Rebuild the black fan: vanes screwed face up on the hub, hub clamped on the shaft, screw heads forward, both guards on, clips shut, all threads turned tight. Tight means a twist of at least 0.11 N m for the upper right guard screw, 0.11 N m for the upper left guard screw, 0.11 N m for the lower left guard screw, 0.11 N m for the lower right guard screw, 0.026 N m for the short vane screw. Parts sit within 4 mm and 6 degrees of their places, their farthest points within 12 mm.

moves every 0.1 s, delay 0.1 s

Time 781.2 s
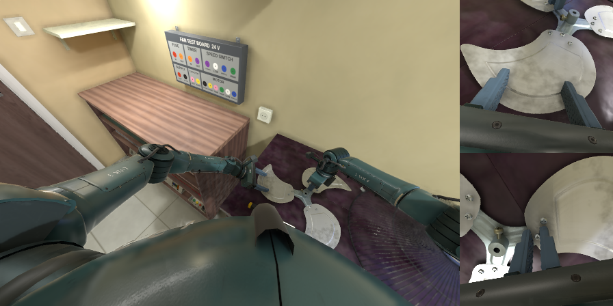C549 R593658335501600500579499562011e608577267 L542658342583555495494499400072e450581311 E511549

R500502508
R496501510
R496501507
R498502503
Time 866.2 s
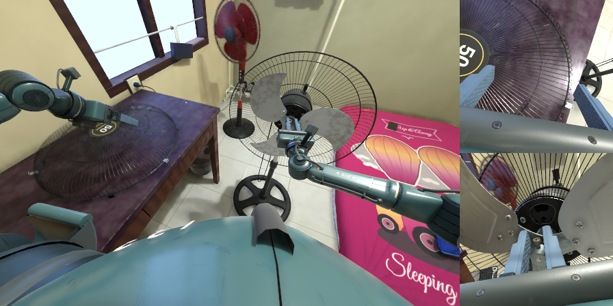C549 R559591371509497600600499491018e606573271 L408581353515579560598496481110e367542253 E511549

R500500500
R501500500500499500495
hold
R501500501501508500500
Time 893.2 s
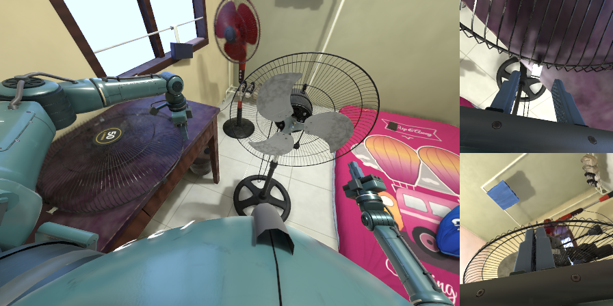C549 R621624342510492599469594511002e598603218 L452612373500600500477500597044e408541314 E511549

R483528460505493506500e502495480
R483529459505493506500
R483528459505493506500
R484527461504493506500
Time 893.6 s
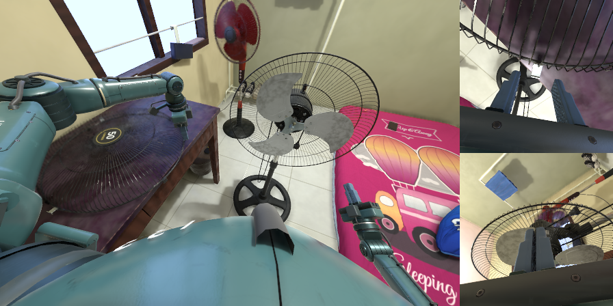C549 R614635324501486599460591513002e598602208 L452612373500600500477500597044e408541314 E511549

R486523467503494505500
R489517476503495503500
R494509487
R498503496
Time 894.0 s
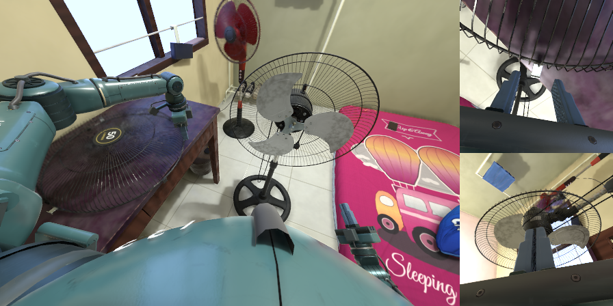C549 R609644311494482598453587514002e596602205 L452612373500600500477500597044e408541314 E511549

hold
hold
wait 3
L503500502
L507500504
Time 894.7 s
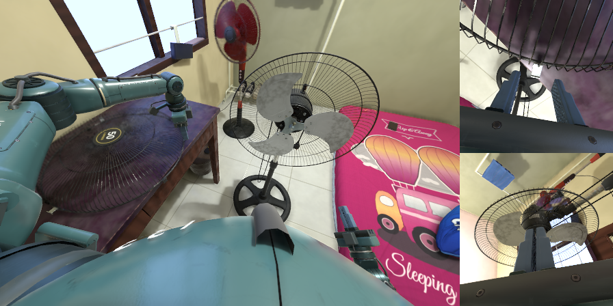C549 R608646309493480598452587514002e596602205 L452612373500600500477500597044e408541314 E511549

L509499504
L508499504
L505500502
hold
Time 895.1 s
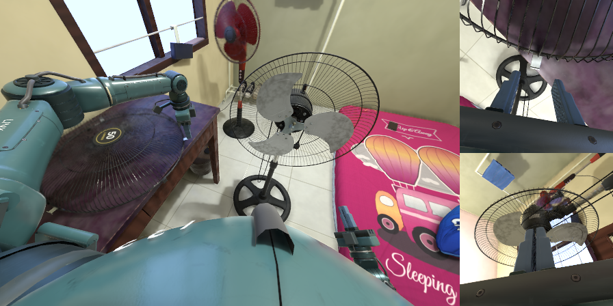C549 R608646309493480598452587514002e596602205 L455612375500600500477500597044e411541316 E511549

L500500500
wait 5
L503500502
L507500504e508498504
Re500500500 L509500505e510497504
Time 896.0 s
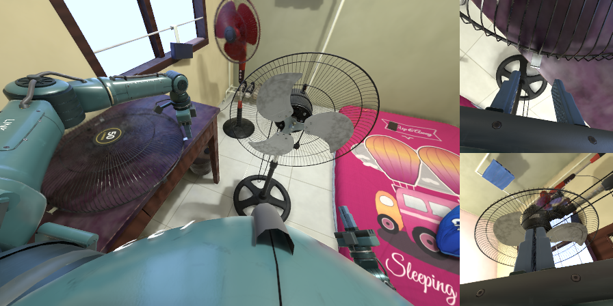C549 R608646309493480598452587514002e596602205 L455612375500600500477500597044e412541316 E511549

L508499504
hold
L501501501
hold
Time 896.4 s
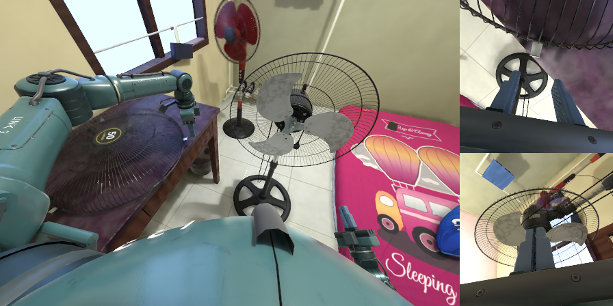C549 R608646309493480598452587514002e596602205 L459612376500600500477500597044e416541317 E511549

L500500500
hold
hold
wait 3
L505506502501500500490
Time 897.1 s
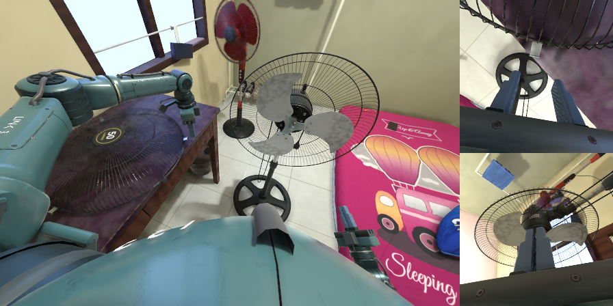C549 R608646309493480598452587514002e596602205 L458612377500600500477500597044e416541318 E511549

L509512505
L508515504
L504514503
L501514501
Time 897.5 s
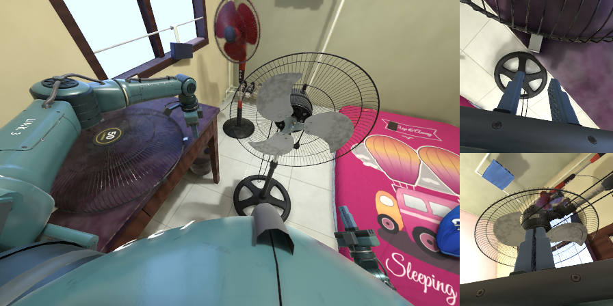C549 R607646309493480598452587514002e596602205 L461617378500600500477500597034e419543318 E511549

L500512500
L500507500
hold
hold
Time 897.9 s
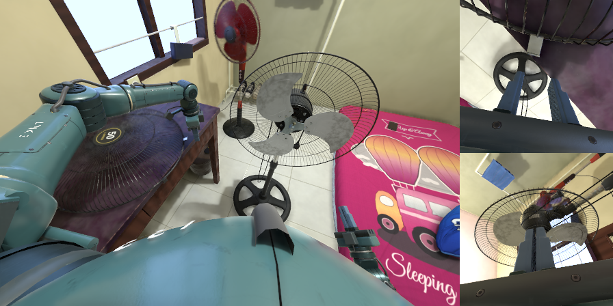C549 R608646309493480598452587514002e596602205 L461621378500600500477500597034e420546319 E511549

L500500500
L500500500500500500475
hold
hold
hold
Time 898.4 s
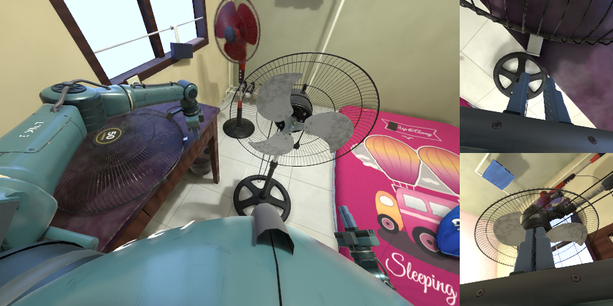C549 R608646309493480598452587514002e596602205 L461621378500600500477500597017e420546319 E511549

hold
hold
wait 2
L497499494500500500525
L494499488
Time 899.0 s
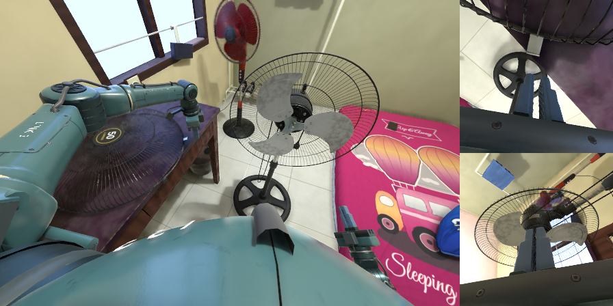C549 R608646309493480598452587514002e596602205 L461621378500600500477500597009e420546319 E511549

L488499489
L486501492
L485501495
L486501496
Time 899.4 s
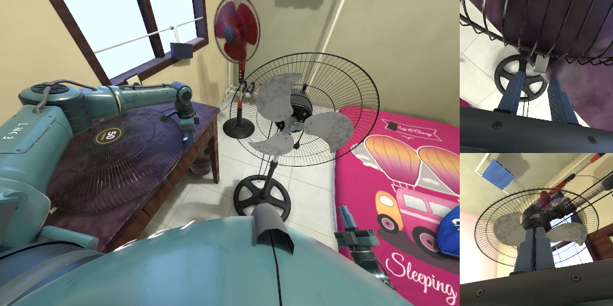C549 R608646309493480598452587514002e596602205 L457621374500600501477499597034e414545316 E511549

L487500497
L488500497
L492500498
hold
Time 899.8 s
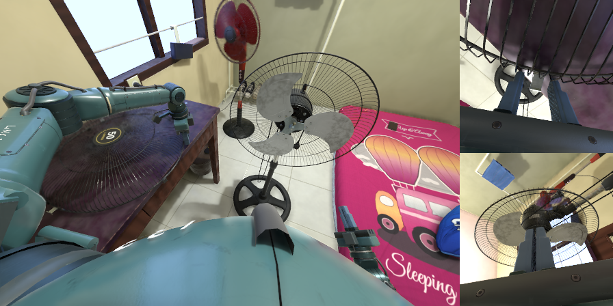C549 R608646309493480598452587514002e596602205 L452621373500600501477499597034e409545314 E511549

hold
L500500500500500501476
Le502497501
hold
hold
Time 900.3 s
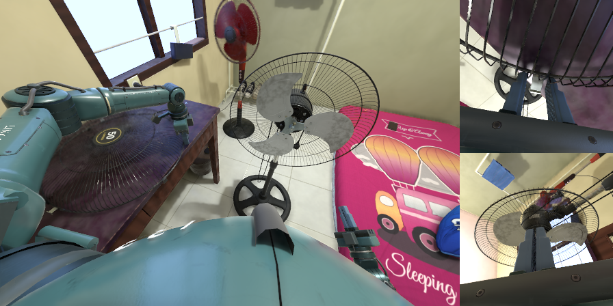C549 R608646309493480598452587514002e596602205 L451621372499600500477499597027e409544314 E511549

hold
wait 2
L500500500500500499490
hold
hold
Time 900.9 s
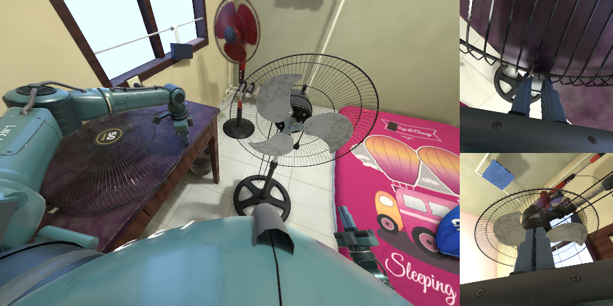C549 R608646309493480598452587514002e596603206 L451621372499600501477499597014e409545314 E511549

hold
hold
L501490500500500499500
L501477500500500497500
L502462501501500495500
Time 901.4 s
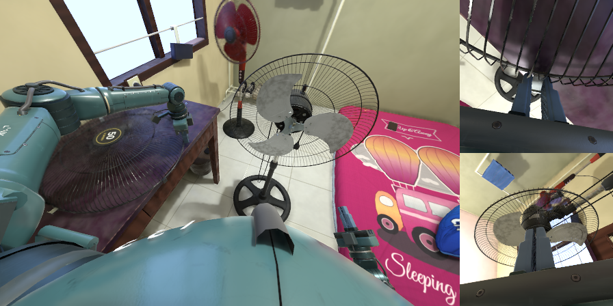C549 R608646309493480598452587514002e596603206 L451620372500600501477499597014e409544314 E511549

L502454500501499494500
Re500500499 L503450500502498492500e486480492
L503450499502498491500e485481490
L502449500503497490500e485483489
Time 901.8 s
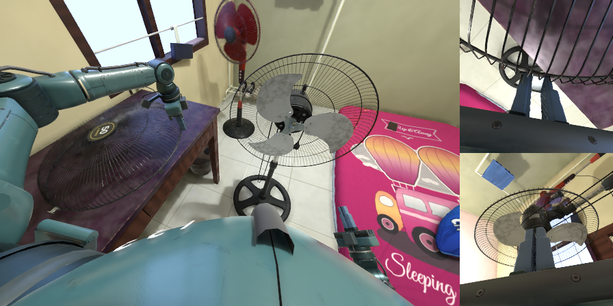C549 R608646309493480598452587514002e596602206 L452600372511599503476500597014e403538311 E511549

L502450500503497490500
L503449500503497489500
L503450499503497489500
L503450499503496489500
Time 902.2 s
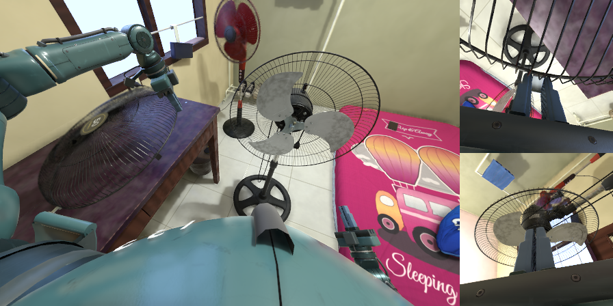C549 R608645309493480598452587514002e596602204 L453578372526596508473500596014e397531307 E511549

L503450499504495489500e490488490
L503450499504494489500e490487489
L502450498504494488500
L502451498504494488500
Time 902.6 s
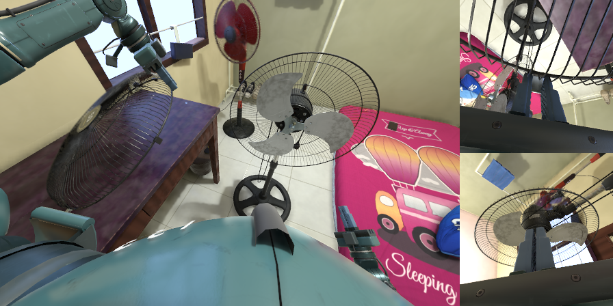C549 R608646309493480598452587514002e596602205 L454557371540590516466499594014e393526303 E511549

L502453498505494489500
L502454498505493489500
L502457498505493489500
L501458498505492489500e492492489
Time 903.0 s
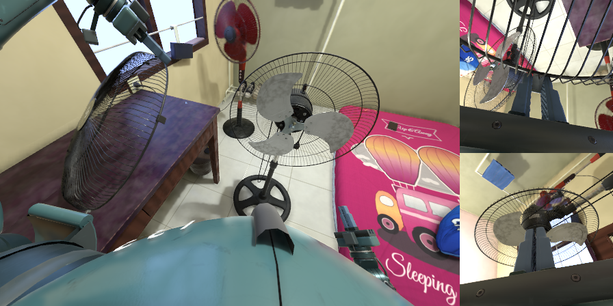C549 R608646309493480598452587514002e596602205 L455538371552581526457499590014e390524299 E511549

L501459498506492490500
L501462497506491490500
L501465498506491490500
L500467498506491490500
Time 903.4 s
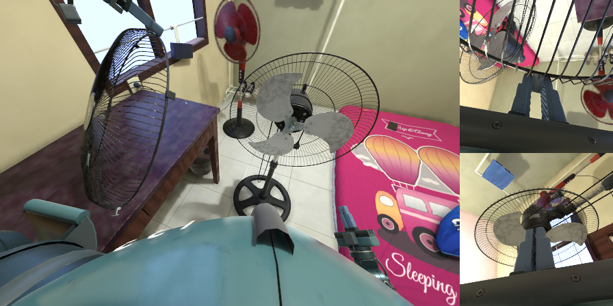C549 R608646309493480598452587514002e596602205 L455522370559570540445499583014e387521295 E511549

L500470497507492491500
L500472496507492492500
L499474497507491492500
L500476497507490492500
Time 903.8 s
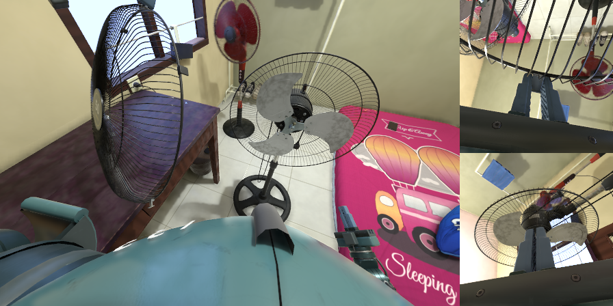C549 R608646309493480598452587514002e596602205 L455509368561557555434498575014e384521291 E511549

L499478497507490492500
L499479497507491493500
L499481496507491493500
L499483496507490494500
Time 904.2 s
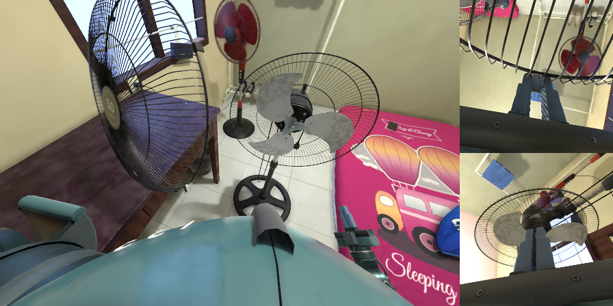C549 R608646309493480598452587514002e596602205 L455500367557544569423499564014e382521288 E511549

L498484496507490494500e495498491
L498485494508490495500
L497485492508490495500
L497484488509491495500
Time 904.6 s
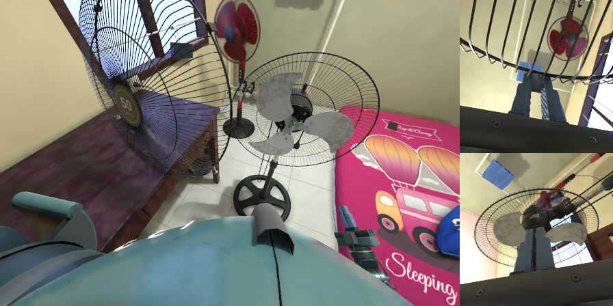C549 R608645309493480598452587514002e596602205 L454494365548531582414499551014e379521284 E511549

L497483484509491495500
L496481479510491496500
L496479475510491497500
L496478472511492497500
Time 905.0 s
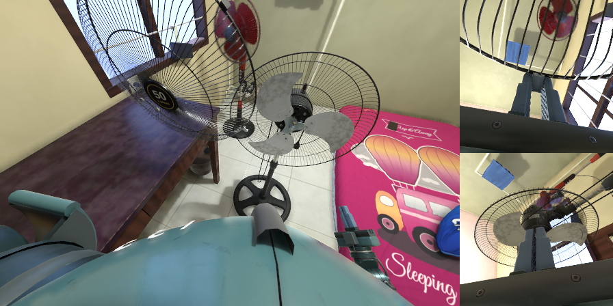C549 R608645309493480598452587514002e596602205 L452487358537517591407499538014e378521281 E511549

L496479471510492497500
L496482475508493497500
L498486481507495497500
L499493490
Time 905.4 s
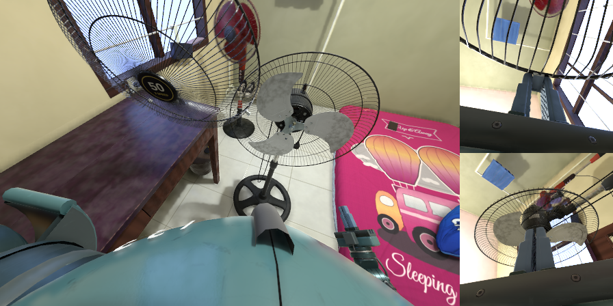C549 R608645309493480598452587514002e596602205 L451479347526503596404499526014e377521279 E511549

hold
L500498500501500500500
hold
hold
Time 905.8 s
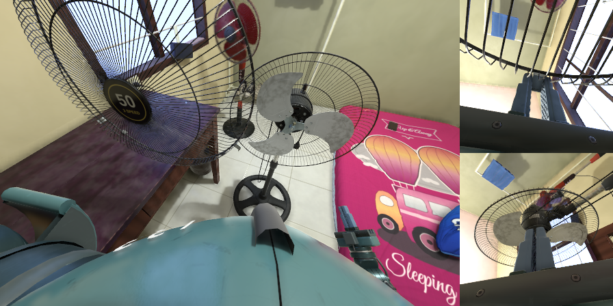C549 R608645309493480598452587514002e596602205 L450478346525500597403500525014e376520279 E511549

L500499500
L500499500501499500500
hold
B500498499
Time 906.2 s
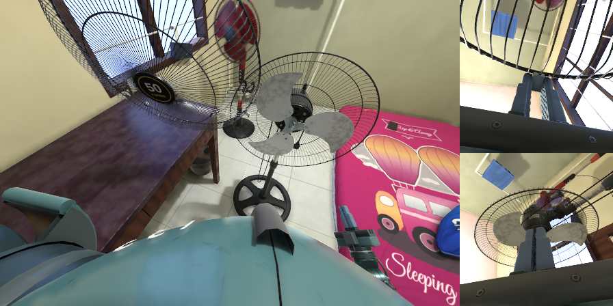C549 R608645309493480598452587514002e596602205 L450478346524500597403500524014e376520279 E511549

B502492497
B504483493
B506476490
B507473489
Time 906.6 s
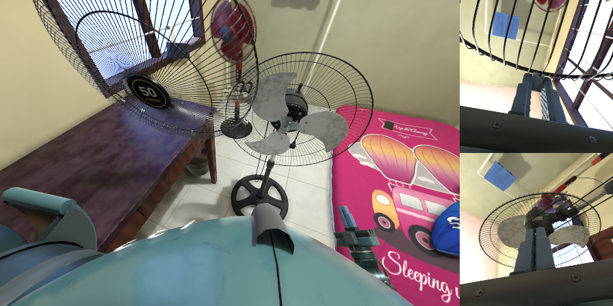C549 R608645309493480598452587514002e595602205 L450479346525500597403500525014e375520278 E512549

B507475490
B505482492
B503491496
hold
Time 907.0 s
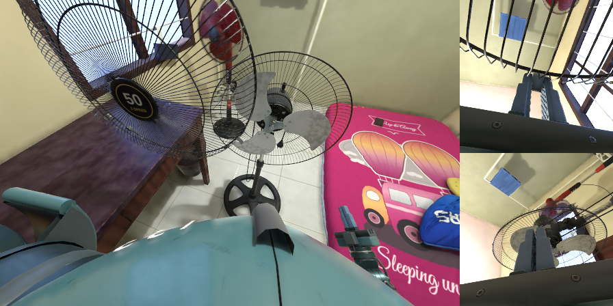C549 R607646309493481598452587514002e595602205 L450478346524500597403500524014e375520278 E511549

hold
hold
hold
L500498499
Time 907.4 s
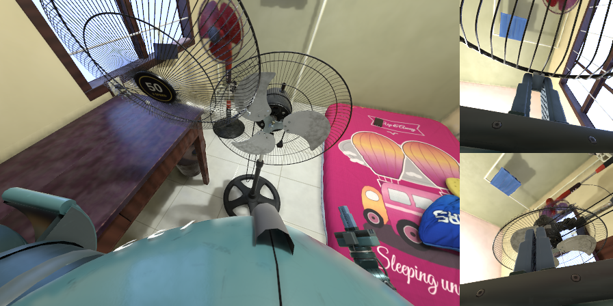C549 R608645309493480598452587514002e596602205 L450479346525500597403500525014e377520279 E511549

hold
hold
hold
hold
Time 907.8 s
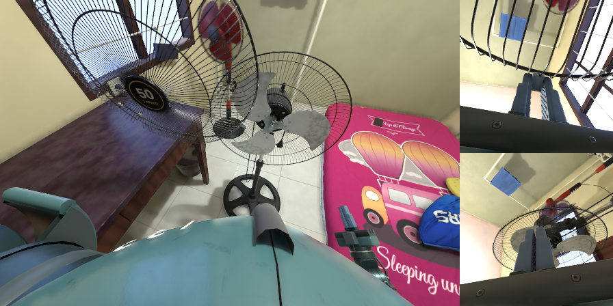C549 R608645309493480598452587514002e596602205 L450478346525500597403500525014e377520279 E511549

L500499500
hold
L502499500
L509501496
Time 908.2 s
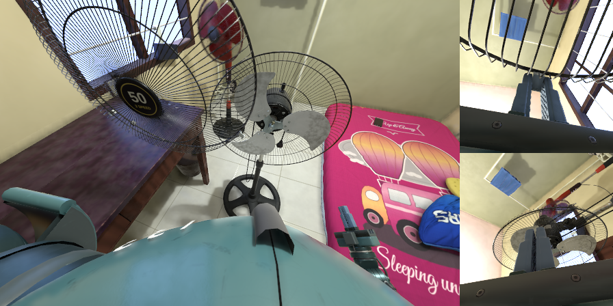C549 R608645309493480598452587514002e596602205 L450479346524500597403500524014e376520279 E511549

L518502492
L529504488
L538506485
L541507483501501500500
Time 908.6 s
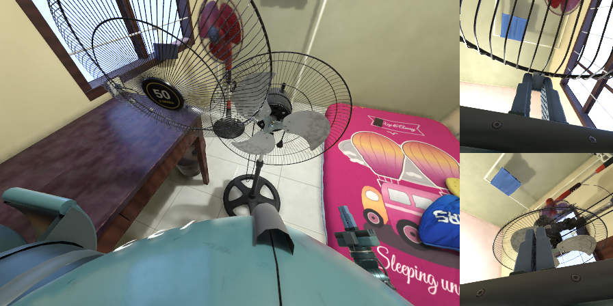C549 R608645309493480598452587514002e596602205 L459480342524500597403500524014e379517282 E511549

L541508483e525476520
L540509484502501501500e528476519
L540510486e532477520
L539513489e533480520
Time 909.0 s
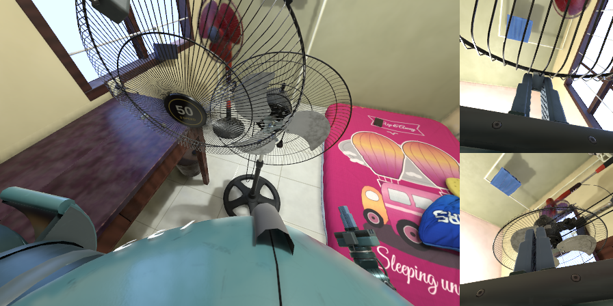C549 R607645309493480598452587514002e596602205 L476485336524498597403500524014e390507292 E511549

L537516491501501500500e535483519
L536520493e537487519
L535522495e538489517
L534524498
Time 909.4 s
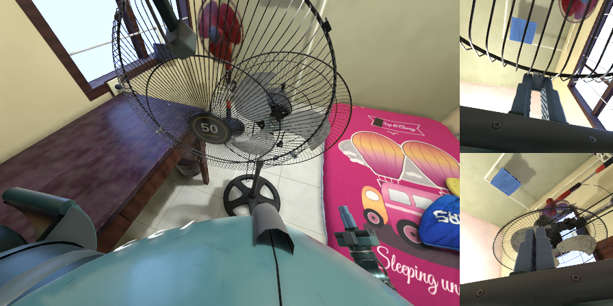C549 R607645309493480598452587514002e596602205 L492492332524498597403501524014e405500300 E511549

L532526500501500501500
L531529503
L531531503e539503515
L531531503e538505513
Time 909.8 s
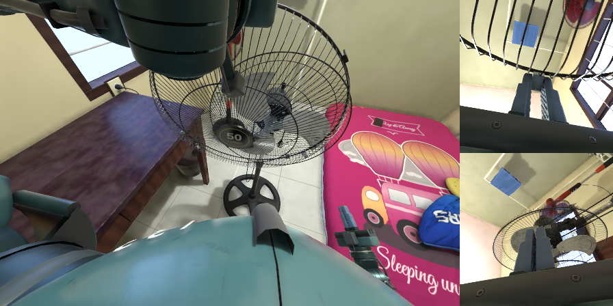C549 R608645309493481598452587514002e596602205 L506504333524497597403500524014e422498308 E511549

L531530503e538508512
L530530503e538512511
L530530503e538513509
L531531503e537513507
